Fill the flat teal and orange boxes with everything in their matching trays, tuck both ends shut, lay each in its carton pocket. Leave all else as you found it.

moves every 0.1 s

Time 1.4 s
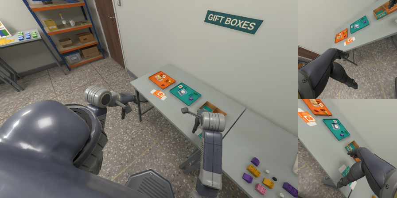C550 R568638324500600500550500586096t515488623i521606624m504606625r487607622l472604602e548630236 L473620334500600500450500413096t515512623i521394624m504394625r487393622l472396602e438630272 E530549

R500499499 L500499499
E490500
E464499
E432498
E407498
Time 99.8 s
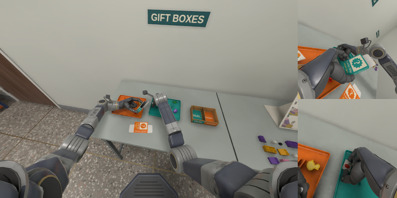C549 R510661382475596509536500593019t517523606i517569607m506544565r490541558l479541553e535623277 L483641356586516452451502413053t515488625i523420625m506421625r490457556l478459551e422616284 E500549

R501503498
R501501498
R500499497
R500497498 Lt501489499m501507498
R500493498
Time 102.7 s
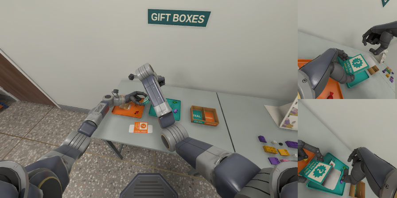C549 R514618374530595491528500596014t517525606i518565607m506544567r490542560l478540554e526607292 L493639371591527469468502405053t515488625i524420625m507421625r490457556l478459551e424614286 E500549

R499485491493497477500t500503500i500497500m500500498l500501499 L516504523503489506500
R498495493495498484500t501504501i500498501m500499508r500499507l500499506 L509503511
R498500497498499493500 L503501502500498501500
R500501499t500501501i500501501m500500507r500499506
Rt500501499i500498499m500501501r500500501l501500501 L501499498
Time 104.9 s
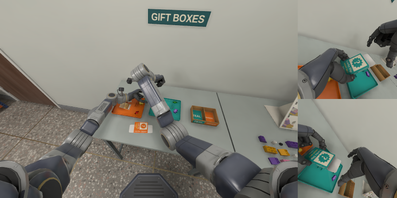C549 R517618373541591491520501598058t515495624i515592625m506544574r490540566l478539559e527608292 L496640376590536477474502403051t516487624i524420625m507421625r490458557l478459552e425613288 E500549

R549524508503484524500i500487500 L500497499501500503500t503460488i498519497m499522493r500499500l500500499
R555530511502484526500t500504499i500487500
R556534512500484525500t500503498i500487500 Lr500499499
R552537511499485524500t500509499i500488500 Lt502463489i499519497m500521494
R547541510498485524500t500510500i500496500 Lt502464490i499518497
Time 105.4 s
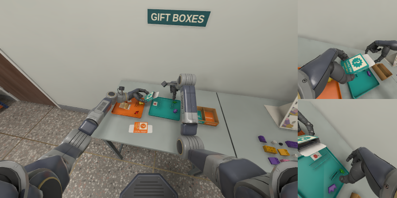C549 R542635379498600498490502599036t515507624i515572625m506544574r490540566l478539559e544619286 L495640376589539477474502403050t516486624i523420625m506421625r490457556l478459551e424613288 E500549

R536540508498487520500t500512500i500496500 Lt501467492i499516498m499519495
R522535505498491515500t500511500i500497500 Lt501468492i499515498m499518495
R509523501499495509500t500511500 Lt501470493
R502508499500498503500t500501500 Li499514498
Rt500510498i501487497m500500499r500500499l501500499 Lt501471493m500517495
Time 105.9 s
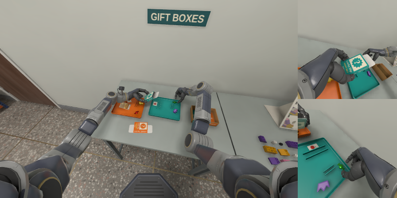C549 R553650382474596493475500597018t515522625i516567625m506544574r490540566l478539559e552617289 L495640376589539477474502403051t516486624i523420625m506421625r490457556l478459551e424613288 E500549

Rt499504500i499500500m500500501r500500501l501500500 Lt500471494m500517496
Rt501511498i501493498m500500499r500500499l500500499 Lt500470493
Rt500499501i499507502m499500500r499500500l500500501 Lt501468493i499515498m499518495
Rr500500501
Ri499506501m500500501r500500501
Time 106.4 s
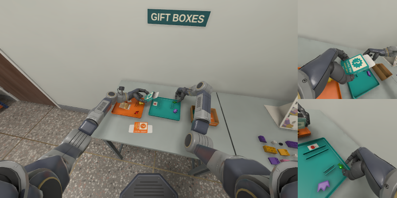C549 R553650382475597493475501597012t515528624i516565625m506544574r490540566l479539559e552617289 L495640376589539477474502403051t515487624i523420625m506421625r490457556l478459551e424613288 E500549

Rt500499500
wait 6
R499500499
hold
hold
hold
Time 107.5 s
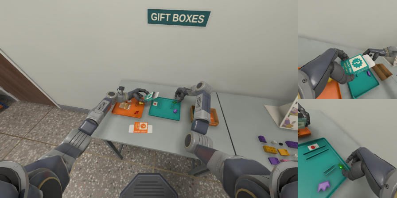C549 R552650382475597493475501597014t515527624i515567625m506544574r490540566l479539560e552617289 L495640376589539477474502403051t515487624i523421625m506421625r490457556l478459551e424613288 E500549

R495505497
R492511495
R494511494
R498509494
R500507494
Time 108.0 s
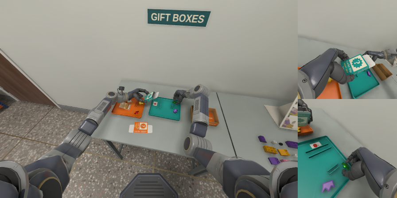C549 R550655380475597493475501597014t515527624i515567625m506544574r490540566l479539560e551620286 L495640376589539477474502403051t515487624i523421625m506421625r490457556l478459551e424613288 E500549

R501506495
R501503497
hold
hold
Rt500503500i500497500
Rt500510500i501489500
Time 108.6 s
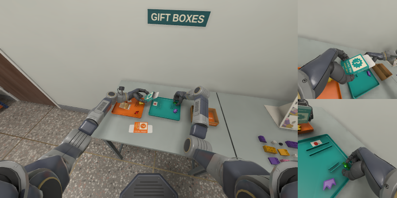C549 R550656379475597493475500597012t516528624i515566625m506544574r490540566l479539560e551620285 L495640376589539477474502403051t515487624i523421625m506421625r490457556l478459551e424613288 E500549

Rt500502500i500498500m500500499r500500499l500500499
Rt500503499i500498499m500500498r500500498l500500498
Rt500503499i500498499m500500497r500500497
hold
Ri500497500l501500499
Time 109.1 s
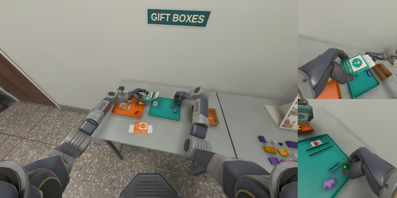C549 R550657379475597493475501597006t516532624i516562625m506544572r490540564l478539558e551620285 L495640376589539477474502403051t515487624i523421625m506421625r490457556l478459551e424613288 E500549

hold
Rm500500499
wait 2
R497484497501502496500
R492466496501505492500
R483453495502508488500
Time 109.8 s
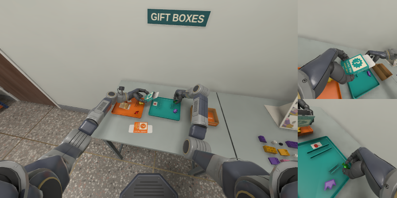C549 R549650378480598495479501598006t516532624i516562625m506544571r490540563l479539557e549621284 L495640376589539477474502403051t515487624i523421625m506421625r490457556l478459551e424613288 E500549

R475449493503510485500
R468449491502512482500
R464452490501513480500
R459458490500513479500
R456463491499514478500
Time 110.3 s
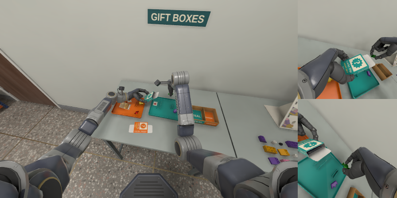C549 R533624374513599499501501600006t516532624i516562625m506544571r490540563l479539557e539618286 L495640376589539477474502403051t515487624i523421625m506421625r490457556l478459551e424613288 E500549

R455472492498515477500
R457482493498515478500
R465496495497512482500
R476507498497509487500
R489508499498504493500
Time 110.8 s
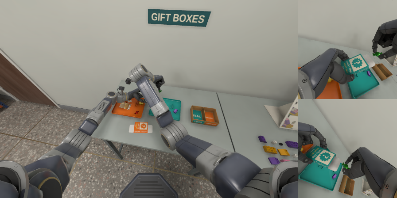C549 R514618371546588488525500597006t516532624i516562625m506544571r490540563l479539557e525605294 L496640376589539477474503403051t515487624i523421625m506421625r490457556l478459551e424613288 E500549

R498503499500501498500
hold
hold
R501499499
hold
R500503500
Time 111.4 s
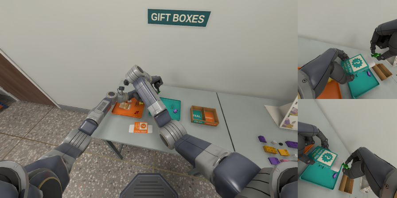C549 R513618371548587487526500596006t516532624i516562625m506544571r490540563l479539557e524605294 L496640376589539477474502403051t515487624i523421625m506421625r490457556l478459551e424613288 E500549

R498510501
R496513501
R495512501
R494510501
R493509501
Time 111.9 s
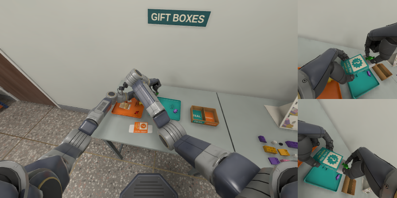C549 R511624372548587487526500596006t516532624i516562625m506544571r490540563l479539557e523605293 L496640376589539477474502403051t515487624i523421625m506421625r490457556l478459551e424613288 E500549

R494506500
hold
hold
hold
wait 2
R502500499
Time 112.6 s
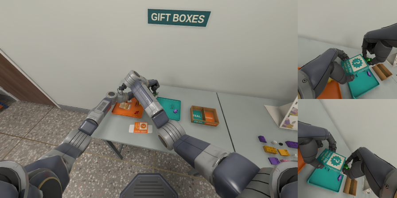C549 R509626372548587487526500597006t516532624i516562625m506544571r490540563l479539557e522604293 L496640376589539477474502403051t515487624i523421625m506421625r490457556l478459551e424613288 E500549

hold
R502499499
hold
hold
Rt500502500
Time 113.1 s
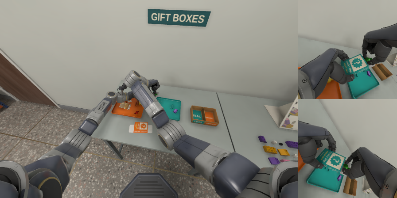C549 R509626373548587487526500596006t516532624i516562625m506544571r490540563l479539557e523604293 L496640376589539477474502403051t515487624i523421625m506421625r490457556l478459551e424613288 E500549

Rt500501500i500499500
Rt500499500i500501500
Rt500498500i500502500
Rt500496500i500504500
Rt500495500i500505500
